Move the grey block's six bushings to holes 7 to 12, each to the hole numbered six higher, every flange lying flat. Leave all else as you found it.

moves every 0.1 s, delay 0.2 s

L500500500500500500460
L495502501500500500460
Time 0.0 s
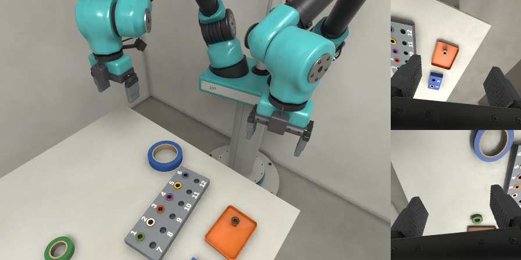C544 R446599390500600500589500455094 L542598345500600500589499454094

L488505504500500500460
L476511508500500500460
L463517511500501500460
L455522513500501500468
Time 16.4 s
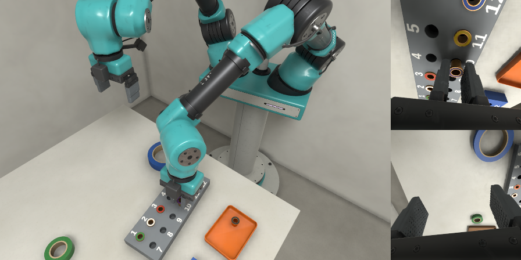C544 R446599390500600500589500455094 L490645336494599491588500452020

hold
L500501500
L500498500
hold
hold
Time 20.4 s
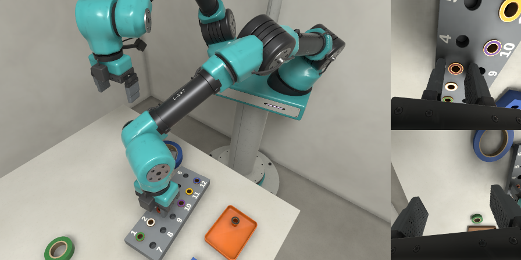C544 R446599390500600500589500455094 L476648332500600500588500452031

L500503500
hold
L500500500500500500469
hold
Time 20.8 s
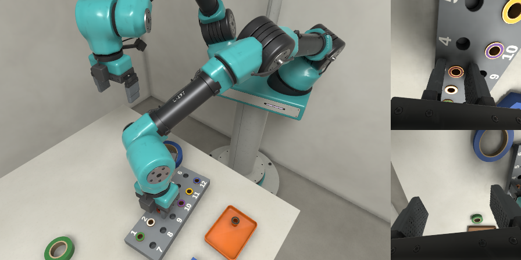C544 R446599390500600500589500455094 L476649332500600500588500452031

hold
hold
hold
hold
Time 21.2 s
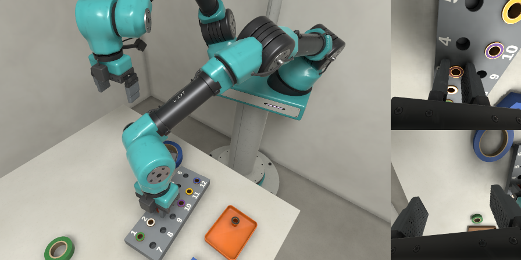C544 R446599390500600500589500455094 L476649332500600500588500452021

L500496500
L500491500
L500487500
L501486499
L509489494
L518494489
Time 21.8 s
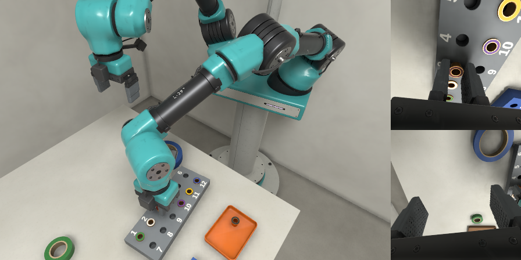C544 R446599390500600500589500455094 L476646332500600500588500452021

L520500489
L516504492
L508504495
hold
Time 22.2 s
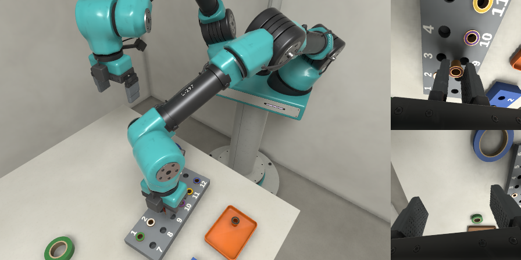C544 R446599390500600500589500455094 L483643328500600500588500452021

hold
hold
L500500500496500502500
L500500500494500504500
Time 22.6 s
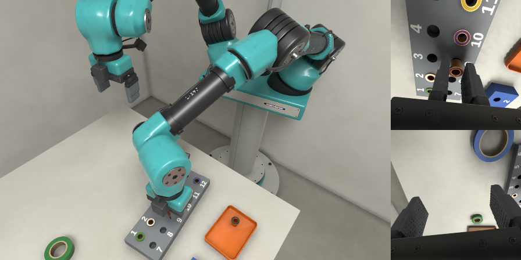C544 R446599390500600500589500455094 L485644327500600500588500452021

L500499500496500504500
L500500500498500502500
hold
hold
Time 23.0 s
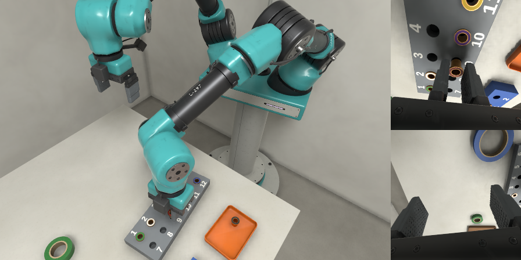C544 R446599390500600500589500455094 L485644327496600494588501452021

L500502500
L500503499
L500505499
L500505500
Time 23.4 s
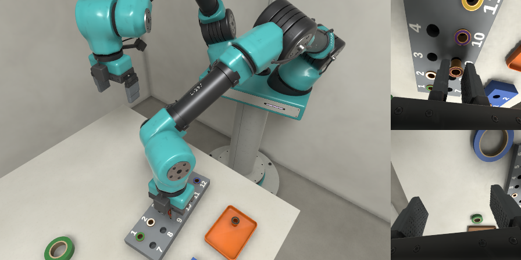C544 R446599390500600500589500455094 L485645327496600494588501452021

hold
hold
L500500500
hold
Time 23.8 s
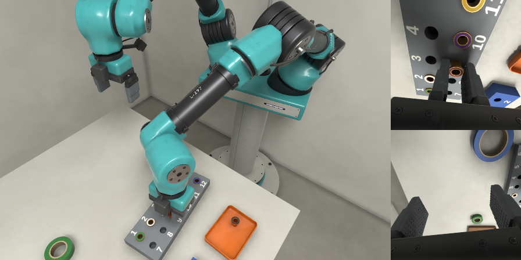C544 R446599390500600500589500455094 L485646327496600494588501452021

hold
L500503500
L500506500
L501508500503500498500
L500508500505500496500
L500507500504500497500
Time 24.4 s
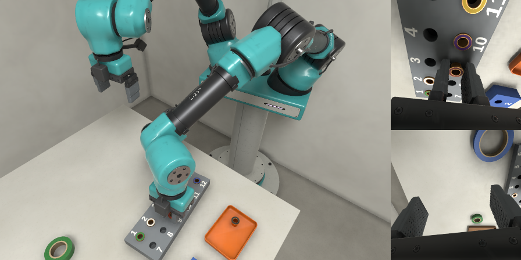C544 R446599390500600500589500455094 L485648327497600495587501452021

L500503500501500499510
hold
hold
hold
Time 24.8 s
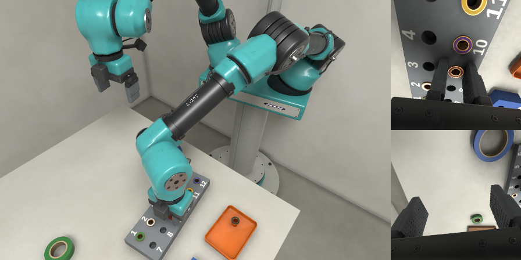C544 R446599390500600500589500455094 L485650327499600499588500452031

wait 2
L500496500
L498492499
L490492495498500502500
L481495490495500503500
L473497487494500503500
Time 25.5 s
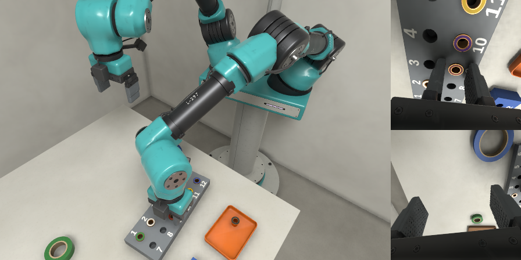C544 R446599390500600500589500455094 L484648327499600498588500452031

L471498486493500504500
L476501489494500503500
L484502493496500502500
L492503496
